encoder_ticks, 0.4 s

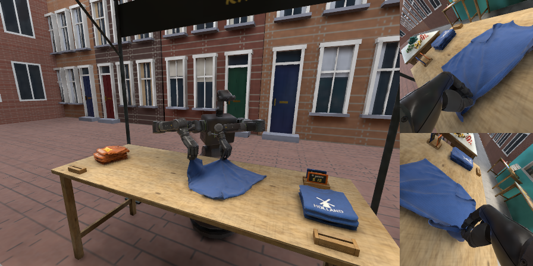R joints 125 79 -102 102 99 -67 -2, 494 -392 149, -4 -1 -100, 91 42 -4, 0, tips 16 43 122, 21 57 126, 5 55 124, -12 51 122, -27 54 109. L joints 107 -5 -93 108 65 -102 128, 384 -125 70, -1 -11 -99, -97 -26 4, 0, tips 16 -39 126, 23 -52 126, 4 -50 127, -12 -47 121, -28 -48 109. Torso joints 182. Base. Camera 1510 -707 545, -92 33 -22, 34 94 0
3470,2947,891,3207,3170,1280,2028,0,16,43,122,21,57,126,5,55,124,-12,51,122,-27,54,109,3263,1988,994,3277,2788,890,3506,0,16,-39,126,23,-52,126,4,-50,127,-12,-47,121,-28,-48,109,182,0,0,2048

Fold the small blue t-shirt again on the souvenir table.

3477,2850,865,3122,3192,1295,2029,0,18,57,116,20,44,121,5,53,123,-12,51,122,-27,54,109,3261,2013,1001,3256,2793,900,3480,0,18,-64,116,20,-39,121,5,-41,123,-12,-46,121,-28,-48,109,182,0,0,2048
